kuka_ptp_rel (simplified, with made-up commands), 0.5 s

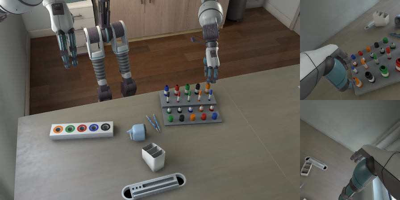R joints 100 55 -58 100 -115 96 -134, 731 -339 1367, 0 0 -100, 99 -17 0, 119, tips 21 -14 152, 30 130 154, 6 130 155. L joints 20 67 -24 114 47 -47 25, 595 388 897, 6 -3 -100, -97 23 -7, 42, tips 21 -27 153, 34 -89 155, 9 -90 154. Torso joints 544. Camera 1579 -429 1932, -64 30 -70, 41 91 1

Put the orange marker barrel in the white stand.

R: PTP_REL {A1 -0.19, A2 0.08, A3 -0.06, A4 0.01, A5 0.01, A6 -0.13, A7 -0.01}
L: PTP_REL {A1 -1.47, A2 -2.09, A3 -2.35, A4 -3.86, A5 -2.58, A6 4.21, A7 -1.01}
L: GRIP(26.3)
L: SET_thumb({thumb_x 0.2, thumb_y -3.4, thumb_z 0.0})
L: SET_index({index_x 0.0, index_y 7.1, index_z 0.1})
L: SET_middle({middle_x 0.0, middle_y 7.5, middle_z 0.0})
